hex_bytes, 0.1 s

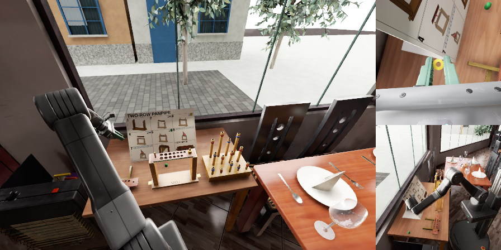R -400 585 681, 47 85 25, 46 0 -89, 17. Base. Camera 766, 0 59 81, 100 0 0

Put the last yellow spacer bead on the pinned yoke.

8A68FA7EE7E080E846EF1800800800
